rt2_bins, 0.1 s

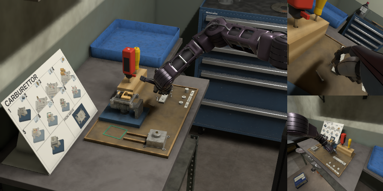R -68 -653 954, -3 -25 -97, -99 -11 6, 0, tips 27 66 79, 24 92 102, 4 34 53, -8 32 49, -18 31 46. Base. Camera 1495 -35 2002, -78 -34 -53, -40 91 1

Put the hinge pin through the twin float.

0 128 126 128 125 126 114 255 128 128 128 128 128 128 128 128 128 128 128 128 128 128 128 128 128 128
